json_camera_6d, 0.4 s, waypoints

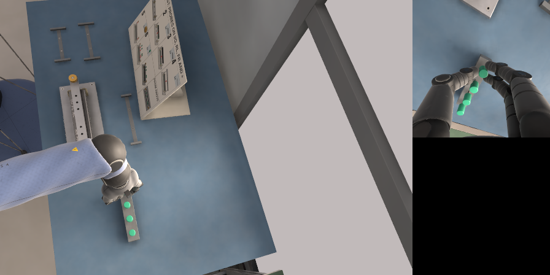R -272 179 1055, -16 35 92, 77 -54 34, 10, tips 0 -16 177, 15 17 178, -15 15 179. Base. Camera 2002, 16 -34 -93
{"arm": {"position": [-0.272, 0.179, 1.055], "rotation": [-0.615, -0.767, 0.184, 0.772, -0.538, 0.339], "gripper": 0.010, "thumb": [0.000, -0.016, 0.177], "index": [0.015, 0.017, 0.178], "middle": [-0.015, 0.015, 0.179]}, "base": [0.000, 0.000, 0.000]}

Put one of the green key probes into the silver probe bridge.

{"arm": {"position": [-0.272, 0.178, 1.055], "rotation": [-0.615, -0.766, 0.184, 0.772, -0.538, 0.339], "gripper": 0.000, "thumb": [0.000, -0.006, 0.172], "index": [0.015, 0.011, 0.175], "middle": [-0.015, 0.008, 0.175]}, "base": [0.000, 0.000, 0.000]}
